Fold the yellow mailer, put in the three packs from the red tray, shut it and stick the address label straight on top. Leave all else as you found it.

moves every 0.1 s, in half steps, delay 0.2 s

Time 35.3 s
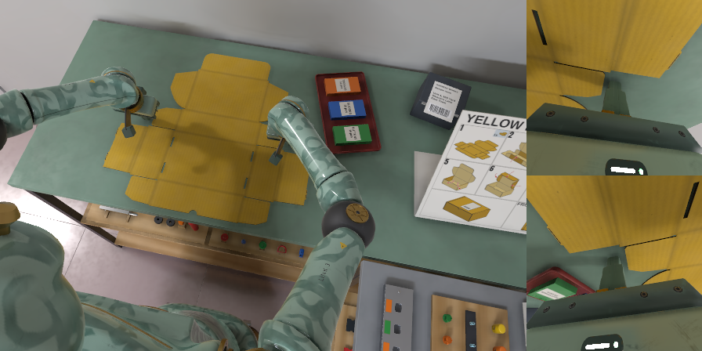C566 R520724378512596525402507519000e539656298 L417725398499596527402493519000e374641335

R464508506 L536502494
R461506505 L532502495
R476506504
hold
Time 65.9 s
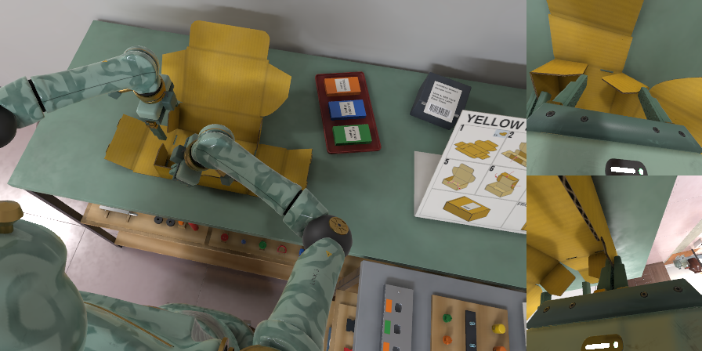C566 R444710348443582511481500402003e531669295 L438706381504600502521497598091e379635337

L492512460492500503500
L494520464
L495526468492500501500
L496526478
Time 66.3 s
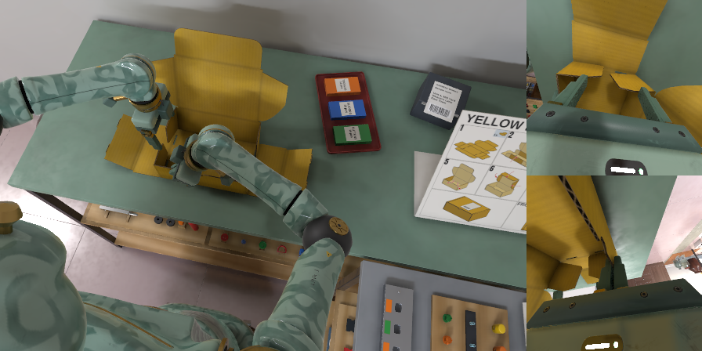C566 R444710348443582511481500402003e531669295 L436706374504600501521499598090e374634336

hold
L499520498492502503500
hold
hold
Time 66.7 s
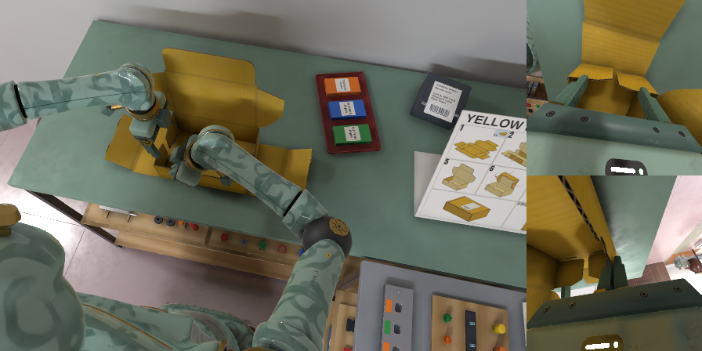C566 R444710348443582512481501402003e531670295 L436707370504600500520499598089e373634336

hold
R501502504500500500500
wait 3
R501502502
hold
hold
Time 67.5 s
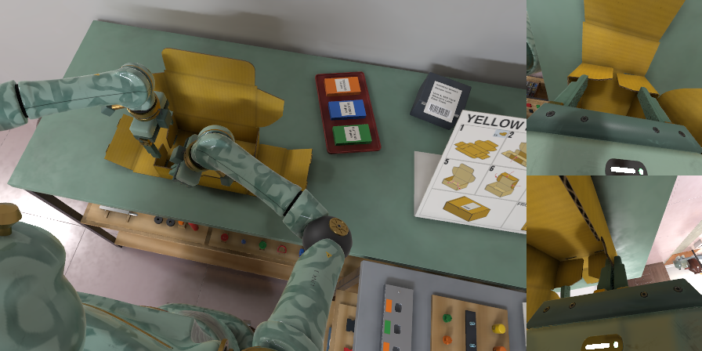C566 R444710348443582512481501402003e531670295 L436707370504600500521499598089e373634336

hold
R501502504498500501540 L498520501492500503487
R501502504498500501540
R499500504500500500539
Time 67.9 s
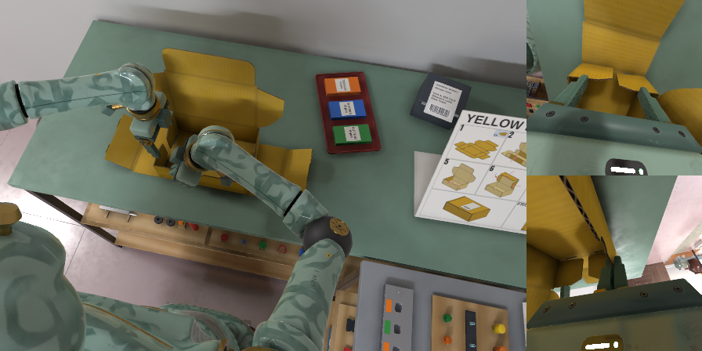C566 R444710348443582512481501402017e531670295 L436707370504600500520500598088e373634336

R498500501 L497516499
hold
hold
R501500502
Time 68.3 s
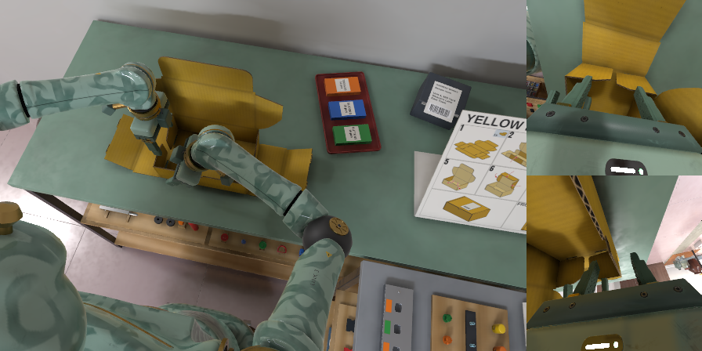C566 R444710348443582512481501402056e531670295 L436708370503600498520501598076e374634336

R503502501498502501500 L499514498
R505504502498504501500
R525482498497506499500 L501512496
R552448492497508497500
R567444491496518495500 L501514497
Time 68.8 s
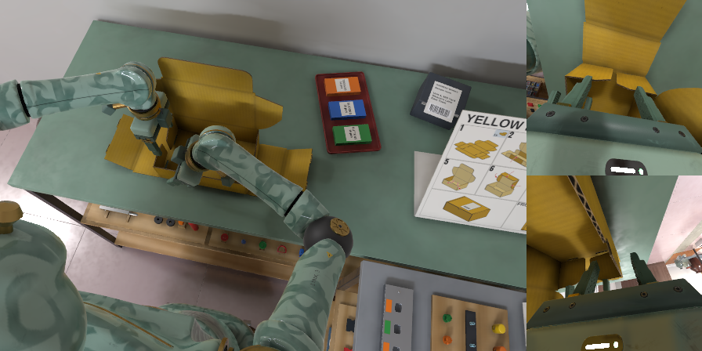C566 R446709348444582512478500402056e534669294 L436708370503600498520501598076e374634336

R569464491494528494500 L499518498498502501500
R568482493493534492500
R564492496492534490500
R564494496492534490500
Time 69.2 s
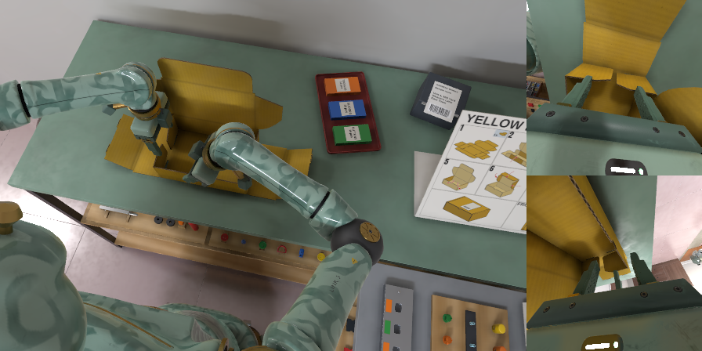C566 R460700346449584519463498407056e543663292 L436708370503600498521501598076e374634336

R564496495492536490500
R562496495492536490500
R561496493490534491500
R564496495491534493500
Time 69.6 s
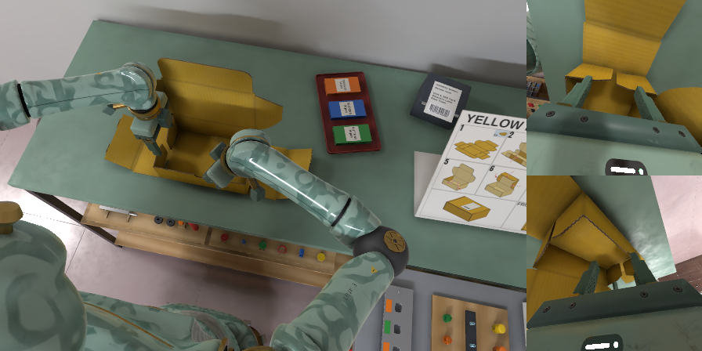C566 R475699345464589528436498423056e554657286 L436708370503600498521501598076e374634336

R566496496493536492500
R569498497494536494500
R571500498494536496500
R573504504496536499500
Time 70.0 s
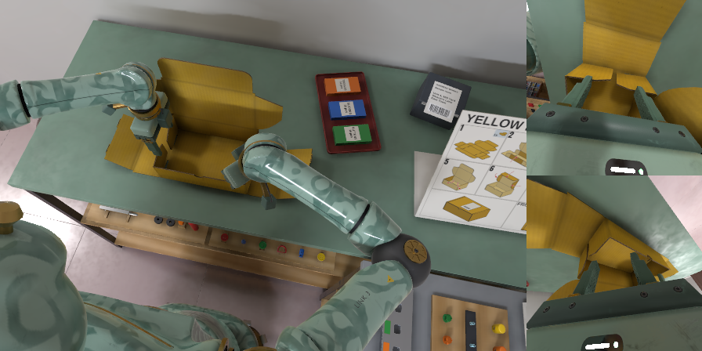C566 R488698343475592531419498441056e558653282 L436708370503600498521501598076e374634336

R577508509499536503500
R580510510500536506500
R581512512503536508500
R583512513503536508500
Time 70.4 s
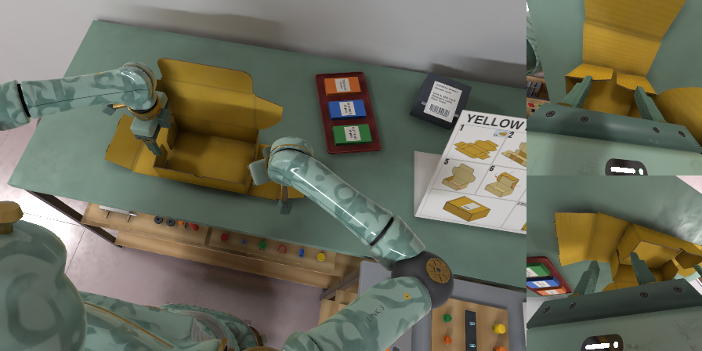C566 R507699345483592536405495469056e566651272 L436708370503600498521501598076e374634336

R582510511503536508500
R582512511501538508500
R582512511500536506500
R581512512502536506500
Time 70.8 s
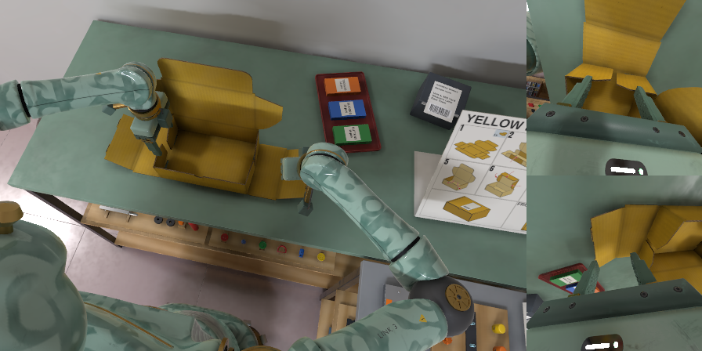C566 R525702347488590541401489497056e571650263 L436708370503600498521501598076e374634336

R582512511503536508500
R558508507502524506500
R525502504501510502500
R503500503
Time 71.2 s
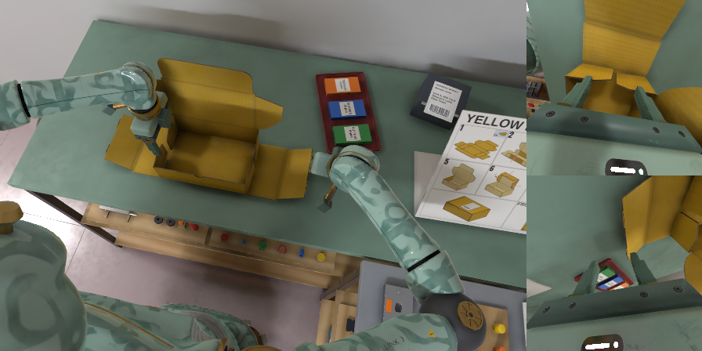C566 R541704349494589544403483520056e573649258 L436708370503600498521501598076e374634336

hold
hold
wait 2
R497500503
hold
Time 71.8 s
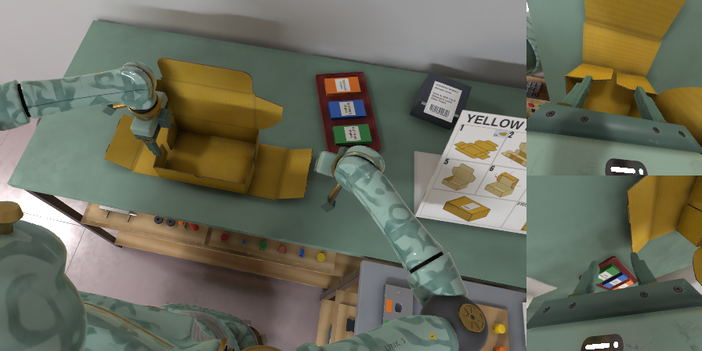C566 R542704349494589545404483521056e573649258 L436708370503600498521501598076e374634336

hold
R505538496499500498500
R511576494499498496500
R507582495
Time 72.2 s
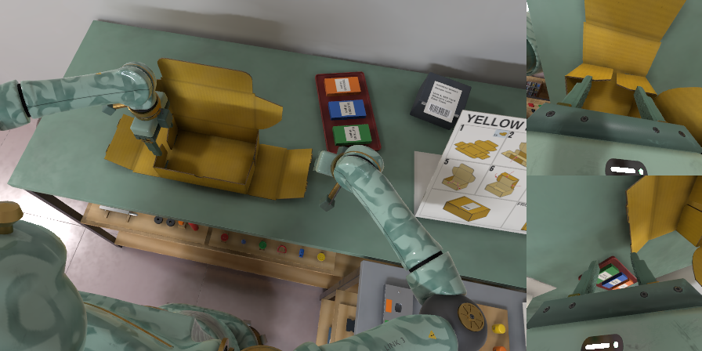C566 R541705350494589545404484521056e572650258 L436708370503600498521501598076e374634336

R501568497 L499518498
R490538501502500506500
R477510506504500511500
R471486508505500513500
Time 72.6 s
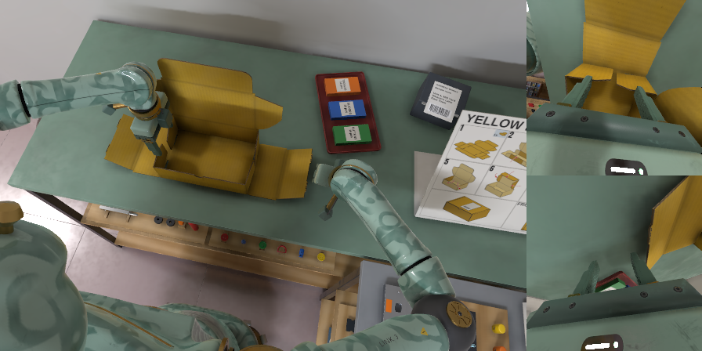C566 R542721348494590544403484520056e571656258 L436708370503600498521501598076e374634336

R467474507502500512500
R467468507501500508500
R461468509
R453464512
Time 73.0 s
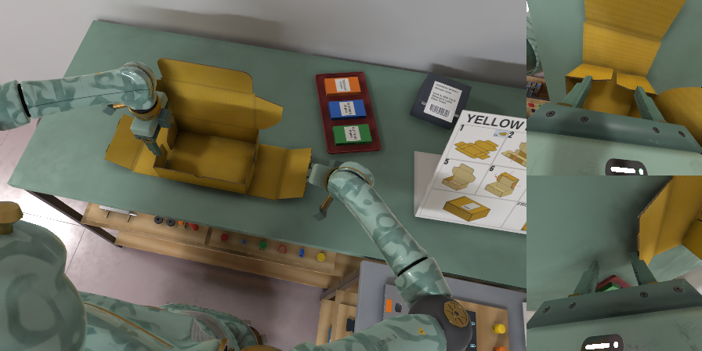C566 R536717350487588546405475520056e571655258 L436708370503600498521501598076e374634336

R445462513
R441462514500500506500
R441466514502500512500
R434468517505500521500
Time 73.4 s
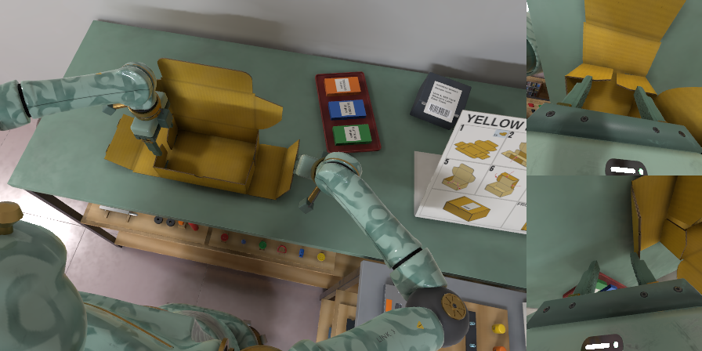C566 R525709352485587547405474519056e569655264 L436708370503600498521501598076e374634336

R432472518505500526500
R458484513502500518500
R485496505
hold
